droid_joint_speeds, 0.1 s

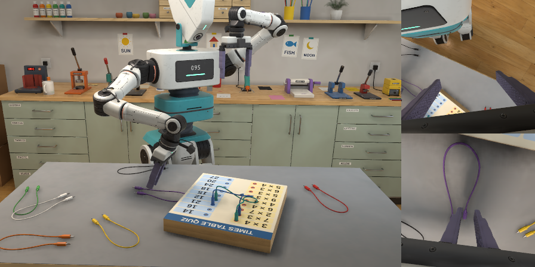R joints 69 49 -82 87 -105 104 -2, 429 -357 59, -27 -26 -93, 66 -76 2, 27. L joints 141 38 -93 116 -42 97 -100, 277 129 412, 0 0 -100, 0 100 0, 128. Torso joints 377. Base. Camera 1597 -873 660, -81 50 -30, 53 85 1

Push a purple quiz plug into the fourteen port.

[0.27, -0.02, -0.62, -0.03, 0.23, 0.15, -0.01, 0.79, -0.01, 0.01, -0.01, 0.02, -0.01, -0.02, 0.00, 0.00, 0.009, 0.000, 0.000, 0.00]
